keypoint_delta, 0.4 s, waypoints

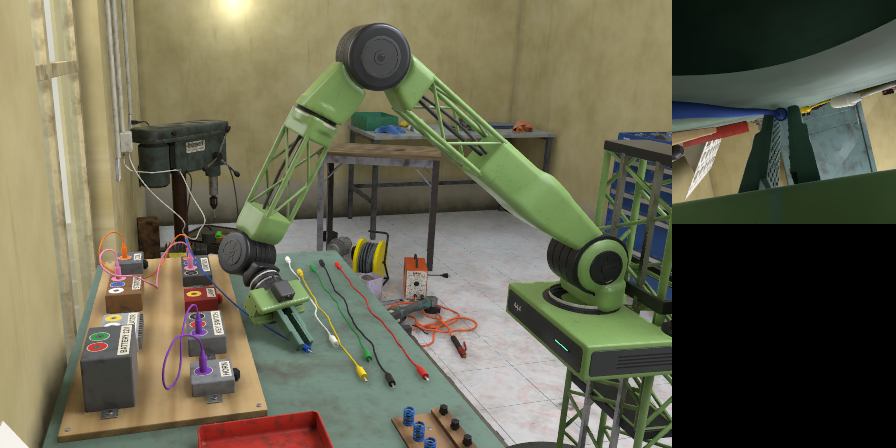R -42 516 1006, 53 50 -69, 79 0 61, 10. Base. Camera 1374, 1 27 96, 100 -2 0

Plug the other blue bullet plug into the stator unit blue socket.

R478422503498533526480535515 B500500500
